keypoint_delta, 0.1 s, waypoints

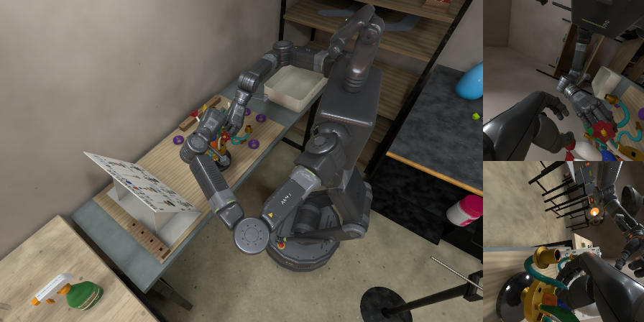R -92 817 754, -53 84 -3, 1 -3 -100, 7, tips 14 35 124, 24 56 126, 5 57 125, -11 43 56, -21 38 54. L -119 686 688, -10 69 72, -57 55 -61, 29, tips 15 -25 125, 24 -69 126, 7 -69 125, -10 -40 66, -21 -39 60. Base. Camera 1876, -4 80 59, 100 4 0

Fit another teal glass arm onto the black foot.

R498503497507503500504503514t505530486i497486494m500487493r500500499l501500500 L499500500500503497505497503t500500500i501500500m500499500l500500500 B499500500
